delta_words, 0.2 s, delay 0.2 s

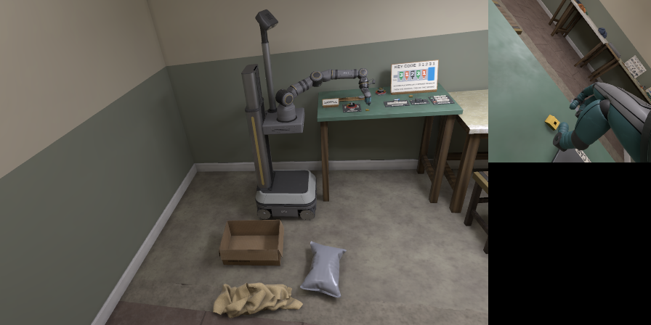R 718 905 2028, 0 100 0, -6 0 -100, 16, tips 14 19 91, 14 60 91, 6 37 62. Base. Camera 948, -8 52 85, 99 16 0

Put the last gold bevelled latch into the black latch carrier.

R left 4 down 8 away 4 cw 3 open 1t500500500i500500500m500500499 B500500500
